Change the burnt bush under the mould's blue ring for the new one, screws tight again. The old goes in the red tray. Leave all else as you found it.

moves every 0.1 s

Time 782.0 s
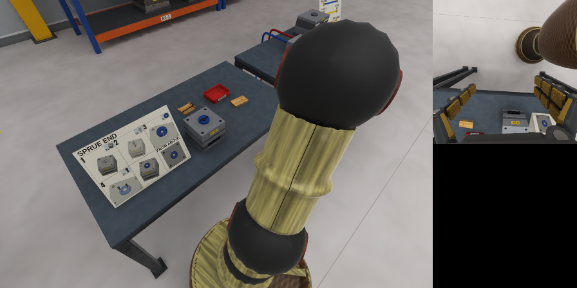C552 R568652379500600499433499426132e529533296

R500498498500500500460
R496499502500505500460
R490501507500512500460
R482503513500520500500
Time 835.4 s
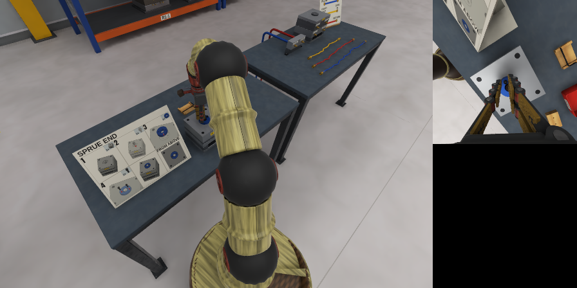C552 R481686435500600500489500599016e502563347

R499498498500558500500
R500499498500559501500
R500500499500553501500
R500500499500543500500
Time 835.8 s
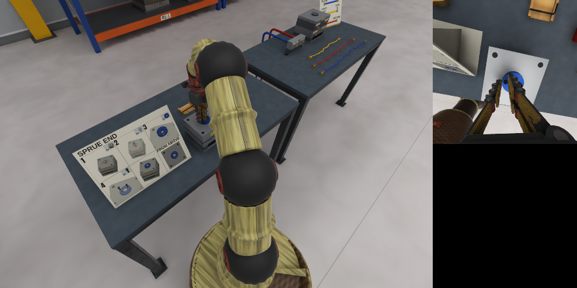C552 R481687435500600500562500579016e502563347

R500500499500529500484
R500499498501514500500
R500499498
hold
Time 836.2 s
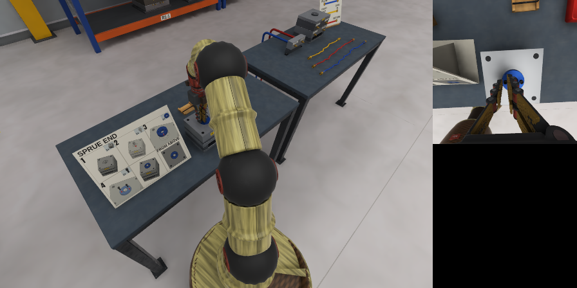C552 R481687436500600501575499566009e502563347

hold
hold
hold
hold
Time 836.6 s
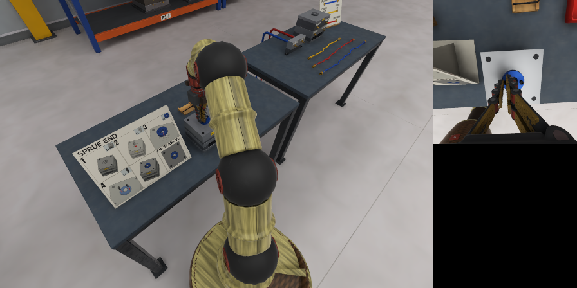C552 R481687436500600501575499566005e502563347

R501498498500493500500
R501498498500481500500
R501498498499466500500
R501498498499452499500
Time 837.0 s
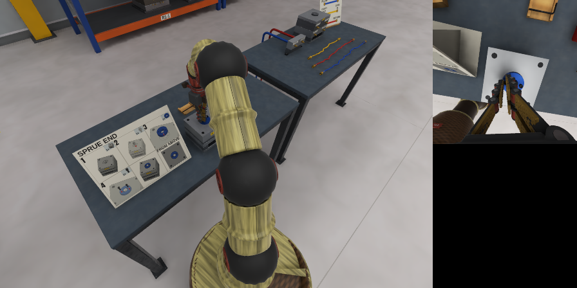C552 R481687435500600500550500587005e502563347

R501498498500444499500
R501498498500441500500
R501498498500441500500
R501498498500441499500
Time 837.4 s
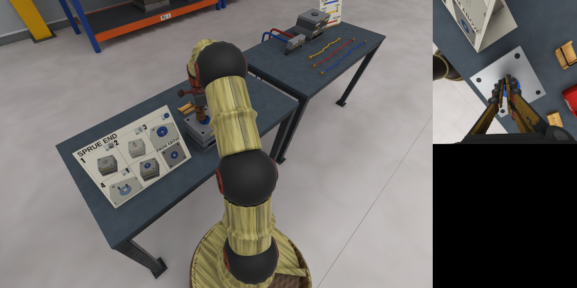C552 R481687435500600500479500598005e502563347

R501498498500441499500
R501498499500441499500
R501498499500442500500
R500498499500442499500
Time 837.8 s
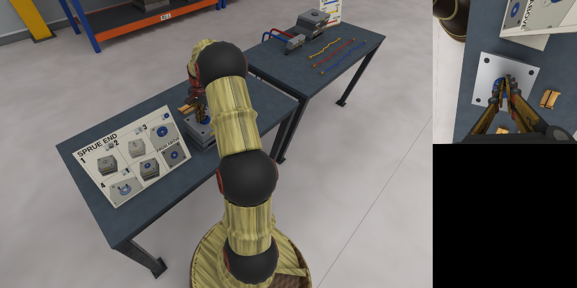C552 R481687436500600501414500550005e503563347

R500498499500441499500
R500498499500441499500
R500498498500441500500
R500498498500441499500
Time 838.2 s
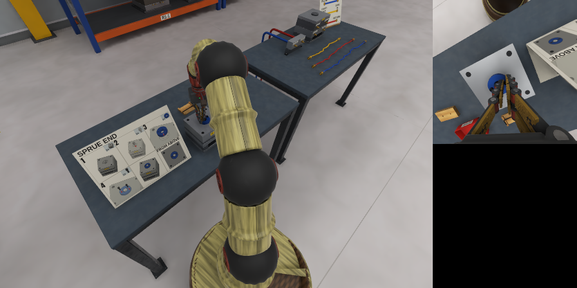C552 R481687436500600501408500460005e502563347

R499498498500441499500
R499498498500441499500
R499498498500442499500
R499498498500442499500
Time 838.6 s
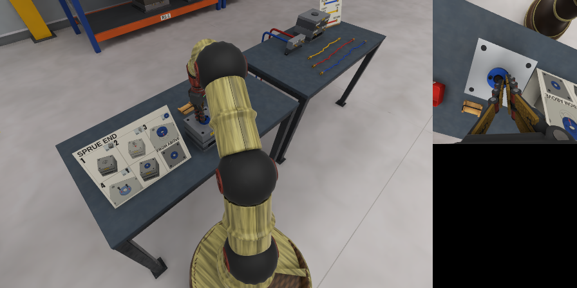C552 R481687436500600501467501405005e502564347

R499498497500441499500
R499498497499441499500
R500498497499441499500
R500498497500441500500
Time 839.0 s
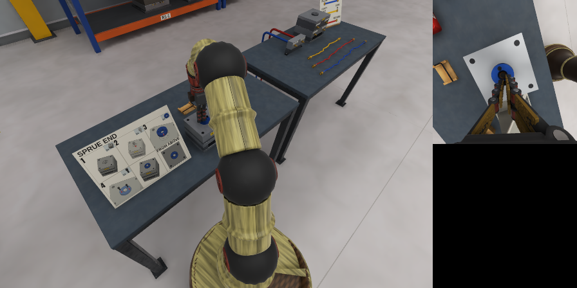C552 R481687436501600500539500408005e502564347

R500498497500441500500
R500498497500441500500
R500498497500454499500
R500498497500476499500
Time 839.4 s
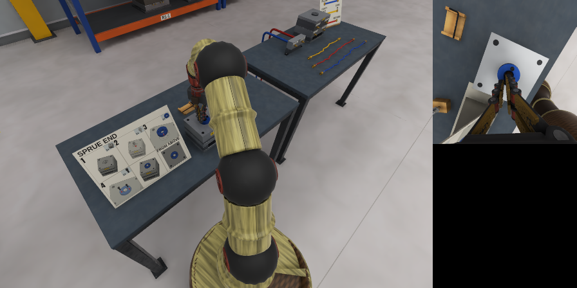C552 R481687436500600500592500462005e502564347

hold
hold
hold
R501498497500500500510
hold
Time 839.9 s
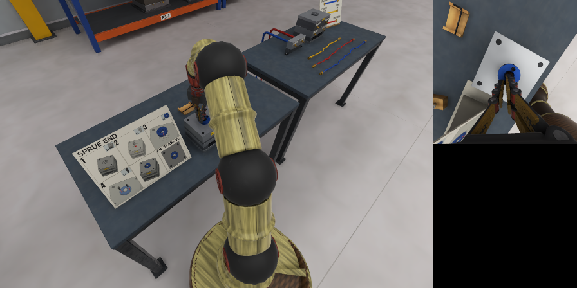C552 R481687436500600501595500468005e502563347

hold
hold
hold
hold
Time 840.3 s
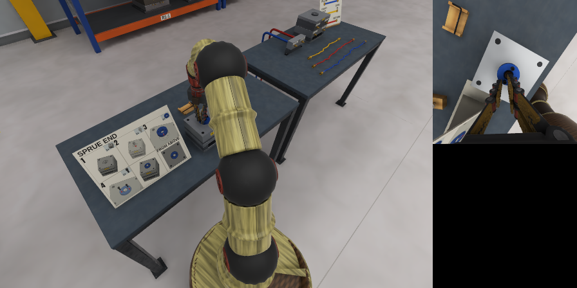C552 R481687435500600500595500468016e502563347

hold
hold
R500498499500513500500
R500497499500535501500
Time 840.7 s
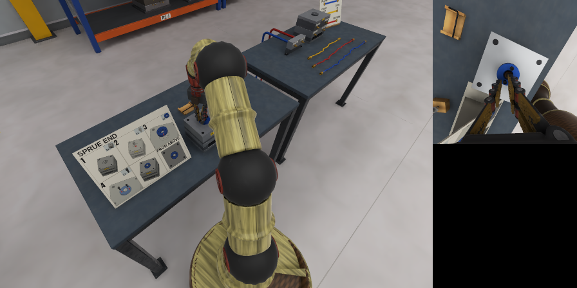C552 R481687436500600500590500457016e502564347

R500496499500552501500
R501496499500558500500
R501497499500559500500
R500498499500559500500
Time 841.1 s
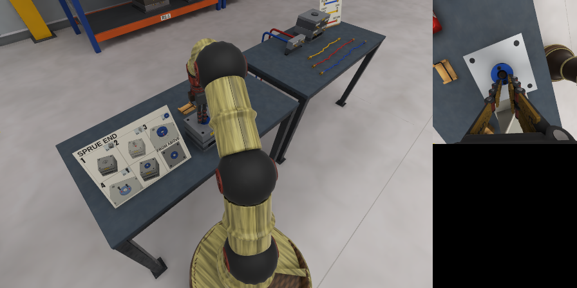C552 R481686436500600500530500405016e502563347

R500498499500559500500
R501498499500558500500
R501498498501558500500
R501498498501559501500
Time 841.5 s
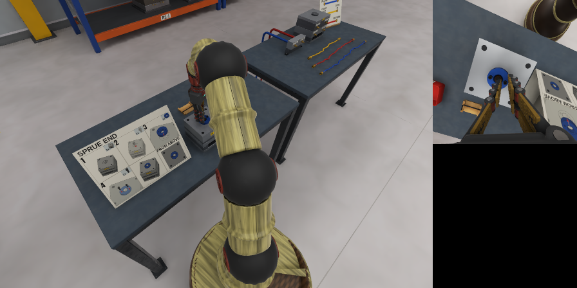C552 R481686436501600500450501413016e502563347

R500497498500559501500
R501498498500559501500
R501499498500559500500
R501499498500559500500
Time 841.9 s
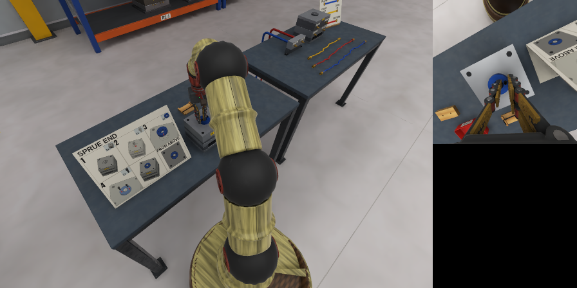C552 R481686436500600500402500479016e502563347

R500498498500558500500
R500497498500558501500
R500498497500559501500
R500498498500559500500
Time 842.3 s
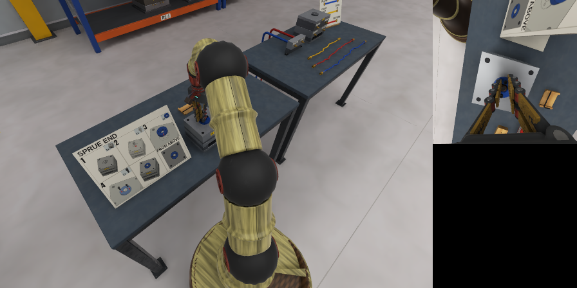C552 R481686436500600500419500558016e502563347

R500499498500559500500
R499498498501559500500
R500498498501559501500
R500497498500558501500
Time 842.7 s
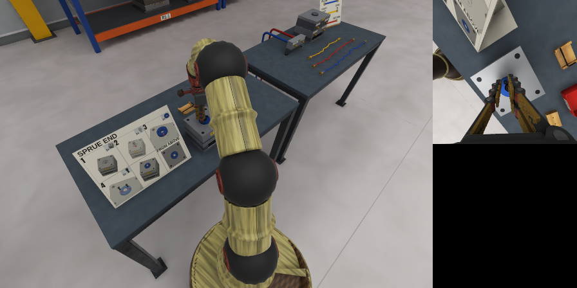C552 R481686435500600500479500598016e502563347

R500498498500558501500
R499499499500559500500
R499500498500554500500
R499500499500543500500
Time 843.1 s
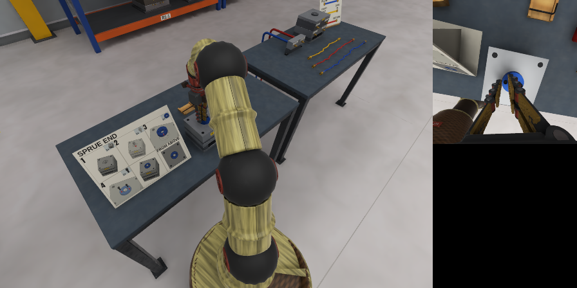C552 R481686435500600500556500583016e502563347

R500500499500528500484
R500499499501514500500
hold
hold
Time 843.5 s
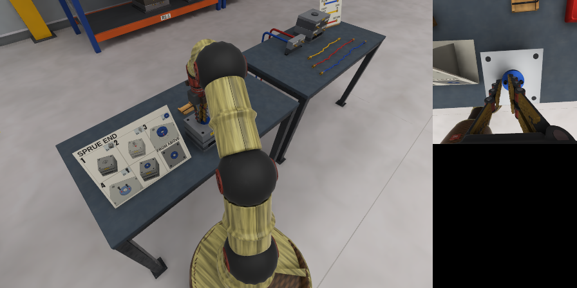C552 R481687436500600501576499565016e502563347

hold
hold
hold
hold
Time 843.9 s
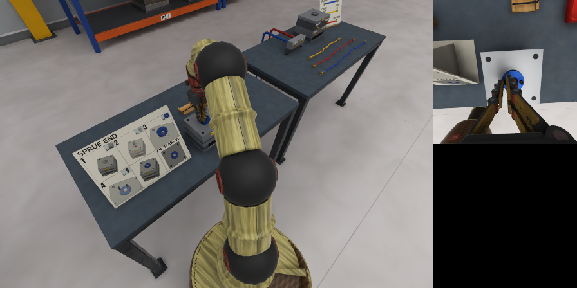C552 R481687436500600501576499566006e502563347

R501498498500493500500
R501498498500480500500
R501498498500465500500
R501498498500453499500
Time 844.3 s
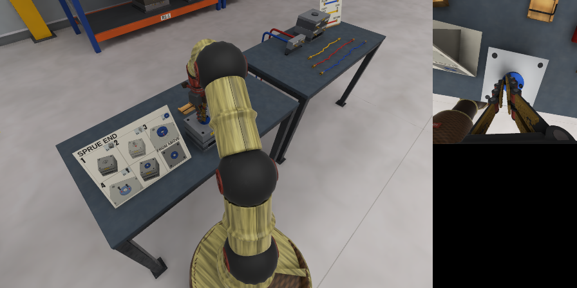C552 R481687436500600501556499583005e502563347

R501498498500445499500
R501498498499442499500
R501498498499441500500
R501498498500441500500
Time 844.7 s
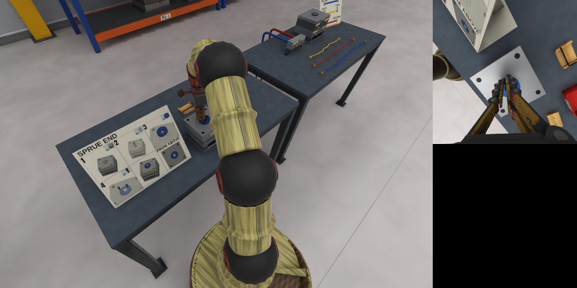C552 R481687435500600500479500598005e502563347

R501498498500441500500
R501498499500441499500
R500498499500441499500
R500498499500441499500
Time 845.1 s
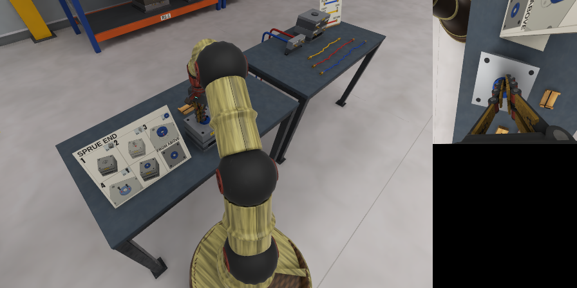C552 R481687436500600500409500541005e502563347

R500498499500442499500
R500498499500442499500
R500498498500441499500
R500498498500441500500
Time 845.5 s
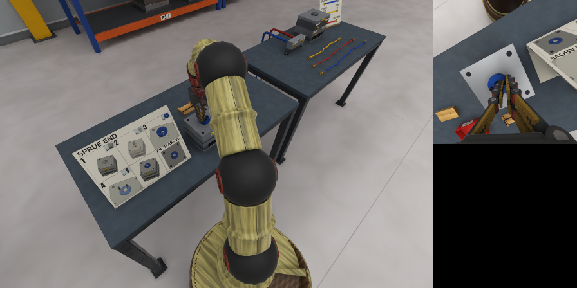C552 R481687436500600500408500460005e502564347

R499499498500441500500
R499499498500441499500
R499498498500441499500
R499498498500442499500
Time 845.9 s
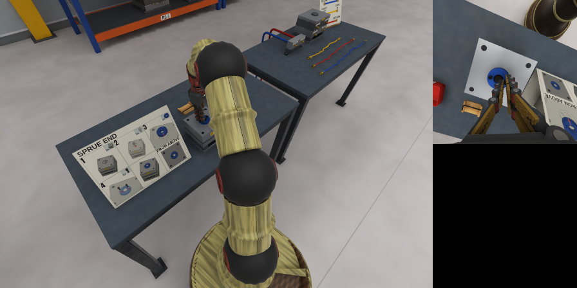C552 R481687436500600500468500405005e502564347

R499498497500442500500
R499499497500441500500
R500499497500441499500
R500499497500441499500
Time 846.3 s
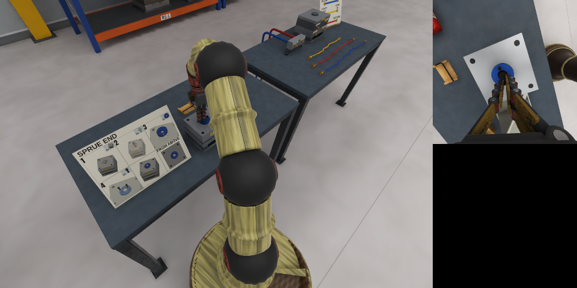C552 R481687436500600501548501413005e502564347

R500499497500441499500
R500499497499441499500
R500499497500454500500
R500499497500476500500
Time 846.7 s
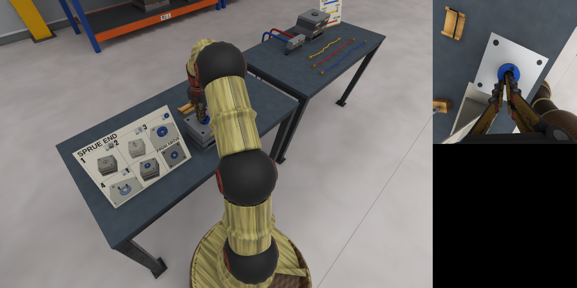C552 R481687436500600501594500466005e502564347

hold
hold
R501499497500500500510
hold
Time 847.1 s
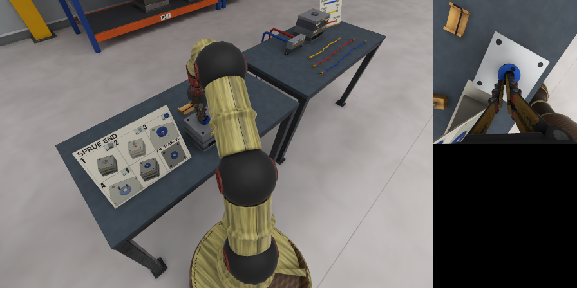C552 R481687436500600501595500468005e502563347

hold
hold
hold
hold
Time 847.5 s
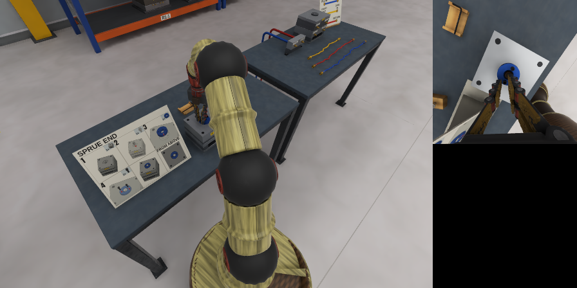C552 R481687436500600500595500468016e502563347

R500497499500505500500
R500497499500524500500
R500496499500544500500
R500496499500556500500
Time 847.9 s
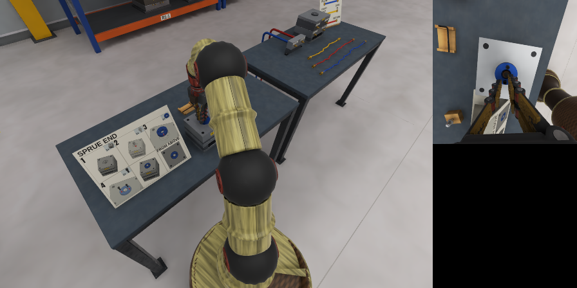C552 R481686436500600500574500433016e502563347

R500496499500559500500
R501497499500559501500
R501498499500558501500
R501498499500558500500
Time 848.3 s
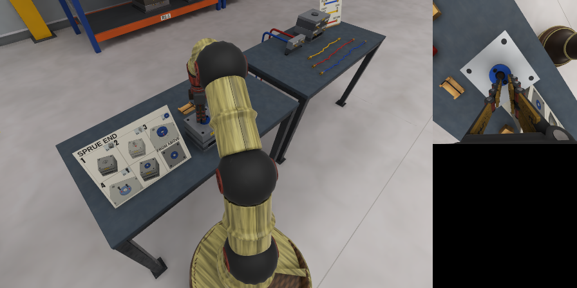C552 R481686436500600500510500401016e502563347

R501498498500559500500
R500498498500559500500
R501498498500559500500
R501498498500559500500
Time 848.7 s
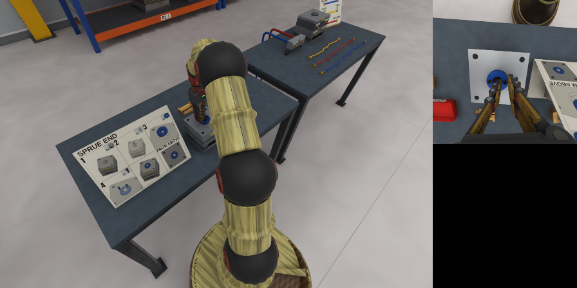C552 R481686436500600500426500433016e502563347

R501498498501559500500
R500498498501559501500
R500498498500558501500
R500498498500558501500
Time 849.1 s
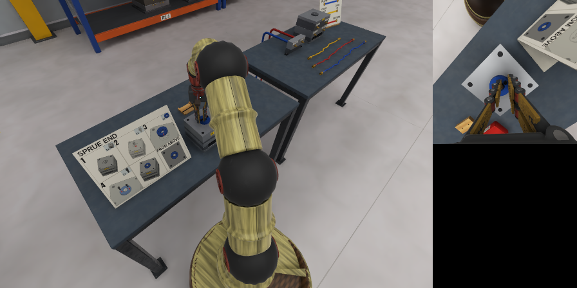C552 R481686436500600500400500500016e502563347

R500499498500559500500
R500498498500559500500
R500498498500559500500
R500498498500559501500
